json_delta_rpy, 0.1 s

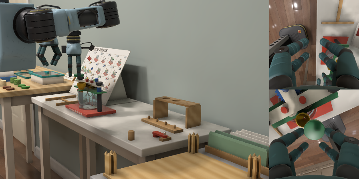R 411 58 187, -1 -1 -100, -58 -81 2, 41, tips 18 -28 131, 19 29 131, -19 20 130, -19 -21 130. L 399 238 221, 0 0 -100, 98 -20 0, 22, tips 19 19 131, 19 -19 131, -19 -19 131, -19 19 131. Base. Camera -625 -1356 430, 69 70 -18, 71 -71 0

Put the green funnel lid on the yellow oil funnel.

{"right": {"position": {"x": 1.1, "y": 5.5, "z": -4.8}, "grip": 0.24}}
